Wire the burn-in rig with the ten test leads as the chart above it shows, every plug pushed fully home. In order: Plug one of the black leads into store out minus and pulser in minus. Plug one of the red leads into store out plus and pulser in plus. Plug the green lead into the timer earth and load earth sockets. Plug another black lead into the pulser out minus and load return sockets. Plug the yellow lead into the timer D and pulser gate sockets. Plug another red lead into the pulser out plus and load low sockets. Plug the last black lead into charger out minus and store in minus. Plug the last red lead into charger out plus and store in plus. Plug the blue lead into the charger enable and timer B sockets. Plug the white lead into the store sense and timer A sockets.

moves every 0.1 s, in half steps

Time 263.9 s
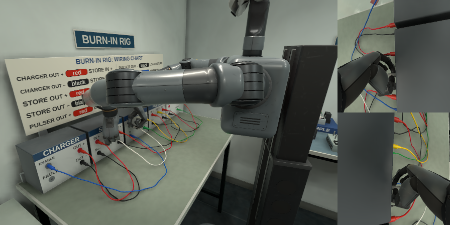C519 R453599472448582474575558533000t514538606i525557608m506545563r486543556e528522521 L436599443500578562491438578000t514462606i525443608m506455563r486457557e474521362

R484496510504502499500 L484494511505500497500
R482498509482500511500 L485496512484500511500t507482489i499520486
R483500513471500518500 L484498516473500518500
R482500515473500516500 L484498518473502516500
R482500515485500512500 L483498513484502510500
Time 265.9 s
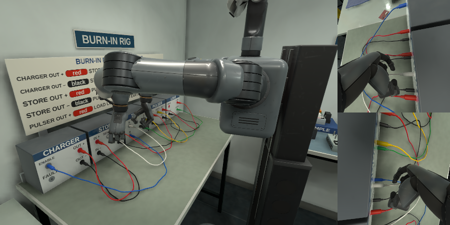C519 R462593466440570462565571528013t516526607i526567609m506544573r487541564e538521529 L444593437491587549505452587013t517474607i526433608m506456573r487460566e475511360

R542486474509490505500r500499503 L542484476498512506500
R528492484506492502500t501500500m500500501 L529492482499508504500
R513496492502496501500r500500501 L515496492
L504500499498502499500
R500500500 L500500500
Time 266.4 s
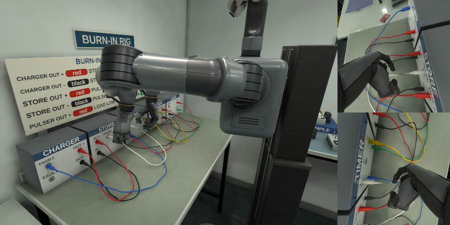C519 R468591463440570462562571533013t517526607i526567609m506544575r487540567e539518530 L449592434492587548511453587013t517474607i526434608m506456574r487460566e476508355

hold
R503500499t500496500i500503500 Lt500503500i500497500
R509496497t500490502i501509500 L506496494t500509502i501491501
R518492496t500488505i501513505 L513492485t500514504i501486504
R534486494t500486509i501512509 L523486474t500515509i501488508
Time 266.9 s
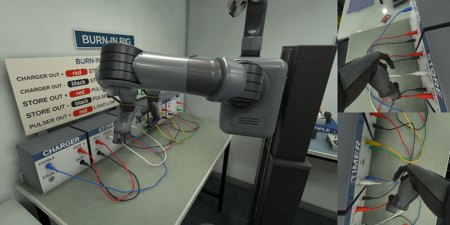C519 R470590463440570462562571533029t517516611i527578612m506544575r487540567e540518531 L451591432492587548511453588029t517485611i527422612m506456574r487460566e476507353

R547480490 L533480465i500492507
R559474486i500505505 L540476454i500495505
R566472484t500498502i500503502e527474513 L545474447500500500500
R561476487t500499501 L544474451
R552480488 L537480459
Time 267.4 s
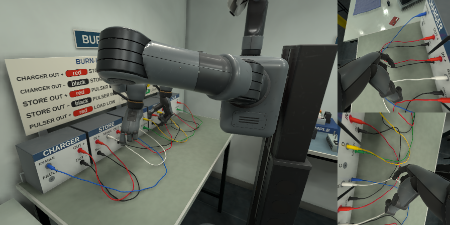C519 R487583459440570462562571533040t517508617i527585619m506544575r487540567e547512534 L462584419491587549511452587040t517492617i527415618m506456574r487460566e481501339

R537486491 L524486472
R520490496 L514490484
R509496499 L507496492
hold
R500500500
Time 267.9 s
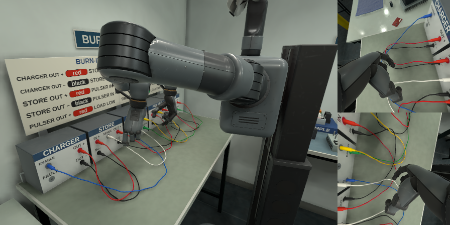C519 R491582458440570462562571533041t517507617i527585619m506544575r487540567e550511535 L465582415492587548511453587040t517492617i527415618m506456574r487460566e483500334

hold
hold
hold
hold
hold
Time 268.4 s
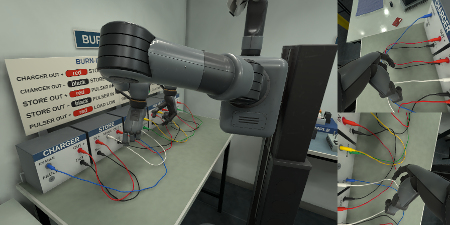C519 R491582458440570462562571533041t517507617i527585619m506544575r487540567e550511535 L465582416492587548511453587040t517492617i527415618m506456574r487460566e483500335

done
